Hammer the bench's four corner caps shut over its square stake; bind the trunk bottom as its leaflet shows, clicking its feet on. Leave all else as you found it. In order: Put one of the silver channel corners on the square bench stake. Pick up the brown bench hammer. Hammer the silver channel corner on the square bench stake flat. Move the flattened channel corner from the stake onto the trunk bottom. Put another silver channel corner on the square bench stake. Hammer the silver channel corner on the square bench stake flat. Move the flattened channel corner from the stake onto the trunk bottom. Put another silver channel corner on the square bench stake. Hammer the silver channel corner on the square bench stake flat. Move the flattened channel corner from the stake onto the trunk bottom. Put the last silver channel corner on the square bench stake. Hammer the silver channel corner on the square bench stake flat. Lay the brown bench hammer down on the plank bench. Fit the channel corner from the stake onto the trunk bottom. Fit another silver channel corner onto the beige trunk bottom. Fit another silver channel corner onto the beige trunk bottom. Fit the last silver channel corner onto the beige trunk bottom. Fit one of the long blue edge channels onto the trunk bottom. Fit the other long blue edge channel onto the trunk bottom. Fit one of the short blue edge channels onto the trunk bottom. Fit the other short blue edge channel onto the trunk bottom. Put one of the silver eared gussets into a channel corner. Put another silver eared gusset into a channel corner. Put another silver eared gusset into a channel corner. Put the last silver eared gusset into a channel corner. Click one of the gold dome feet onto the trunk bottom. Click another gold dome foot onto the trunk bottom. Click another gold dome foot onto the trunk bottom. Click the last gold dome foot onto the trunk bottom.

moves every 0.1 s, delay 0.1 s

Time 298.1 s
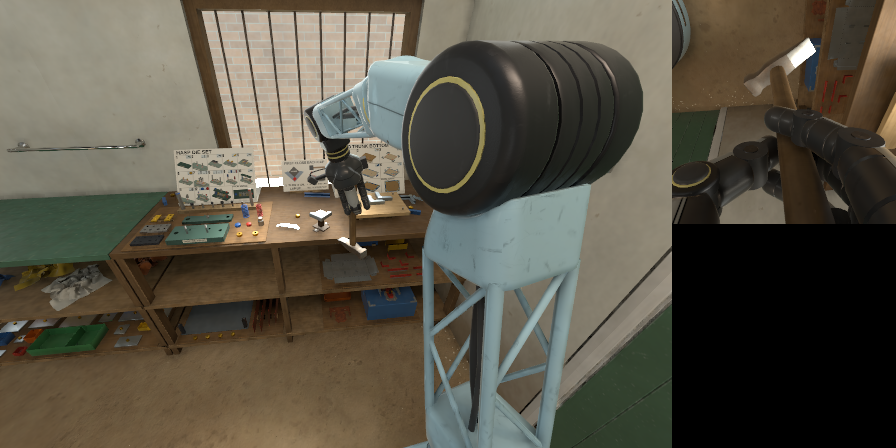C533 R515595423530594518490484598006t500488675i530493673m500517679r470491672e533511303 E488533

R488499517507495504500
R481500528510489506500
R476501534512485507500
R469502541515480507500
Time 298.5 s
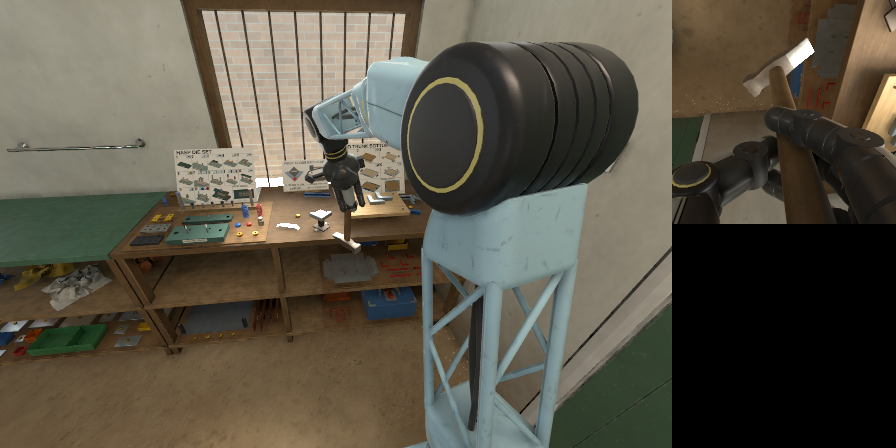C533 R509595431522593530481474595006t500488675i530493673m500517679r470491672e533511304 E488533

R464502546518478508500i500505502m500473486
R461501548521481510500
R460500547523487512500
R461500543523491514500
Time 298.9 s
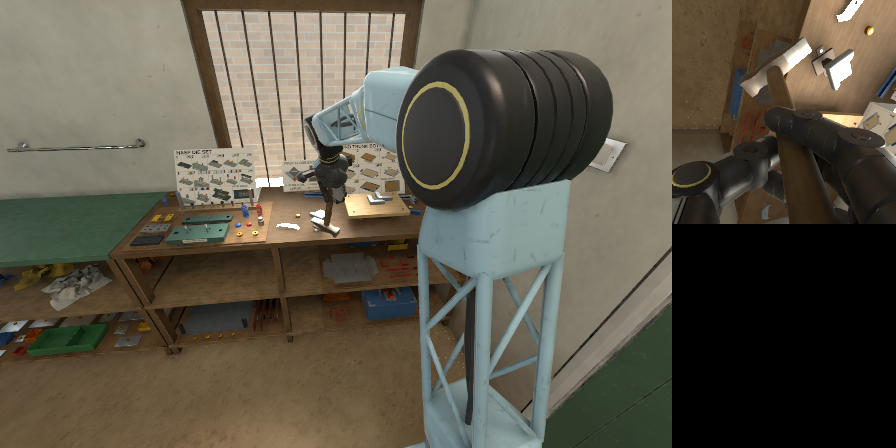C533 R493596451501584554463450578006t500488675i530493673m500517679r470491672e532513309 E488533

R463500540522493515500
R467501536522494516500
R469503532522495516500i500506504
R473503526521496517500
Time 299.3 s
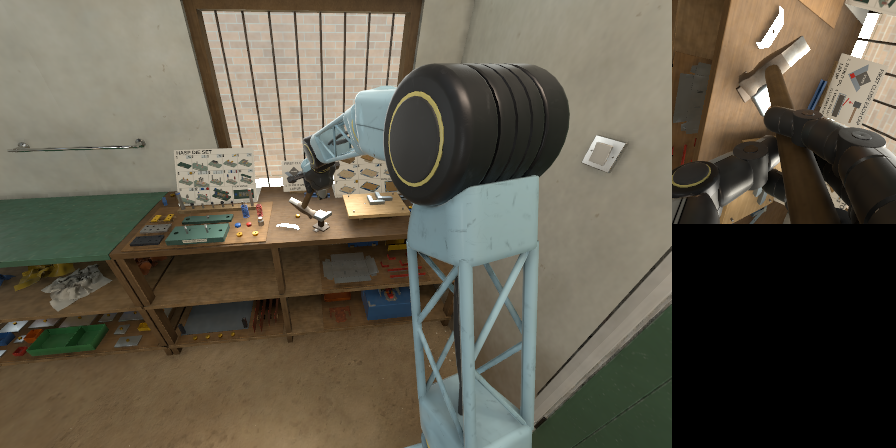C533 R478598467481565574469425558006t500488675i530492672m500517679r470491672e530515315 E488533

R478505522520497517500
R486507520520498516500
R493509517519499516500
R503512514519501516500i500508505m500473486r500499499
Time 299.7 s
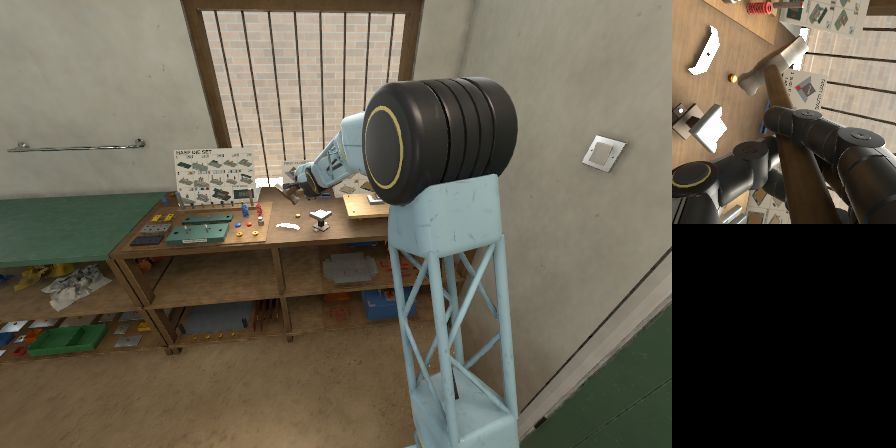C533 R470600477467540586484408536006t500488675i530492673m500517679r470491672e523519321 E488533

R511515511518502515500
R515519506518503514500
R519521502517504514500
R523524496517505513500
